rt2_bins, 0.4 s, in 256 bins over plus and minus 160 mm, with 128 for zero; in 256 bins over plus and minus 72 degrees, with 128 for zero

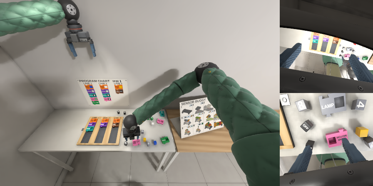R 469 60 65, 0 1 -100, 14 -99 -1, 70. L 755 351 574, 0 0 -100, 0 -100 0, 110. Camera 150 4 757, 77 0 -63, 0 -100 0

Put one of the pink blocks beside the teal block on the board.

0 122 107 125 128 128 129 92 128 129 128 128 128 128 0
